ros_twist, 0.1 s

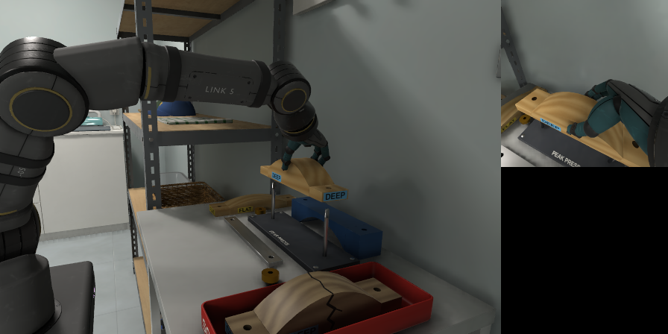R 583 -5 987, -1 57 -82, 100 0 -1, 50, tips 12 9 105, 17 71 105, 3 72 105. Base. Camera 229 -571 1118, 39 90 -20, 92 -40 1

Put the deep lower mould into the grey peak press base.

twist: {linear: {x: 0.001, y: -0.001, z: -0.022}, angular: {x: 0.00, y: 0.00, z: 0.00}}
gripper: {position: 0.035}
thumb: {thumb_x: 0.000, thumb_y: 0.000, thumb_z: 0.000}
index: {index_x: 0.000, index_y: 0.000, index_z: 0.000}
middle: {middle_x: 0.000, middle_y: 0.000, middle_z: 0.000}
cmd_vel: {linear: {x: 0.000, y: 0.000}, angular: {z: 0.00}}
